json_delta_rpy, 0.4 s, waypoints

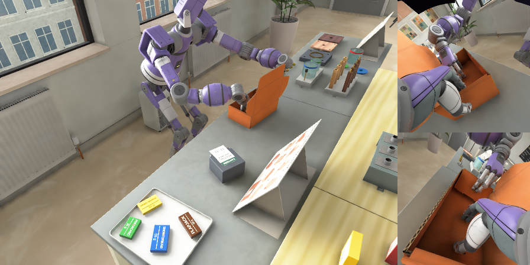R 580 -11 17, 1 0 -100, 23 97 1, 59, tips 15 11 124, 24 85 125, 6 85 125, -10 40 64. L 597 161 62, 0 -10 -99, 9 99 -10, 29, tips 16 -25 124, 22 -68 127, 4 -70 128, -10 -40 63. Base. Camera 1231 -1147 925, -53 58 -62, 76 65 -3

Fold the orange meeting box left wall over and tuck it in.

{"right": {"position": {"x": -1.2, "y": -2.3, "z": -9.7}, "rotation": {"roll": -0.3, "pitch": 0.4, "yaw": 0.0}, "grip": 0.65, "thumb": {"thumb_x": -0.1, "thumb_y": -2.7, "thumb_z": 0.3}, "index": {"index_x": 0.0, "index_y": 1.1, "index_z": 0.1}, "middle": {"middle_x": 0.0, "middle_y": 0.9, "middle_z": -0.2}, "ring": {"ring_x": 0.0, "ring_y": 0.0, "ring_z": 0.1}}, "left": {"position": {"x": 1.4, "y": 1.2, "z": -0.5}, "rotation": {"roll": 0.0, "pitch": 0.0, "yaw": 0.1}, "grip": 0.11, "thumb": {"thumb_x": -0.1, "thumb_y": 0.1, "thumb_z": 0.0}, "index": {"index_x": -1.0, "index_y": 13.9, "index_z": -3.1}, "middle": {"middle_x": -1.0, "middle_y": 8.7, "middle_z": -0.1}, "ring": {"ring_x": 0.0, "ring_y": 0.0, "ring_z": 0.8}}, "base": {"forward": 0.1, "left": -0.1, "turn_left": 0.0}}
